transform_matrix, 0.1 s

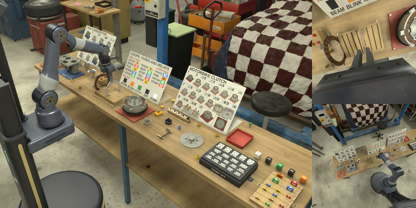R 528 5 161, 17 0 -98, 0 -100 0, 15. Base. Camera -509 -1438 1099, 60 59 -55, 70 -72 0
matrix: 0.985 -0.003 0.174 0.528 -0.003 -1.000 -0.001 0.005 0.174 0.001 -0.985 0.161; gripper: 0.015
base: 0.000 0.000 0.000

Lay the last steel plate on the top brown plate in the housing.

matrix: 0.985 -0.003 0.174 0.528 -0.003 -1.000 -0.001 0.005 0.174 0.000 -0.985 0.158
